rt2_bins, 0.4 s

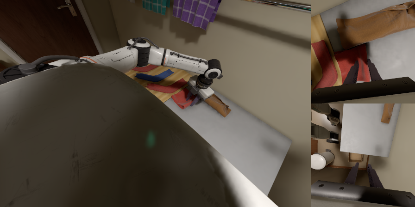R 452 -284 1032, 14 0 -99, 99 -1 14, 34. L 525 207 775, 2 11 -99, -15 -98 -11, 34. Base. Head 50 55. Camera 116 55 1297, 37 44 -82, 77 -64 0

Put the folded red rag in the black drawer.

0 128 128 128 128 128 128 187 129 133 127 129 128 129 228 128 128 128 128 128
